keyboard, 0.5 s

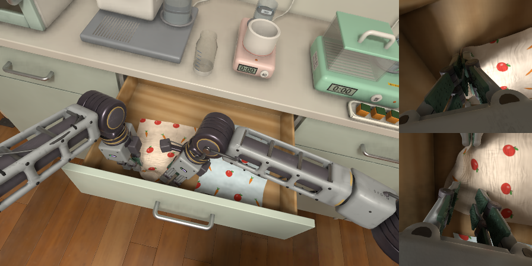R 8 638 271, -33 94 0, 43 15 89, 30. L -109 645 300, 17 99 -3, 20 0 98, 3. Camera 1354, 11 83 54, 99 -13 0

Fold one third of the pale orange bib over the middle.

R> d2 f6 w7 i1 l1 z25 L> d4 w16 z3
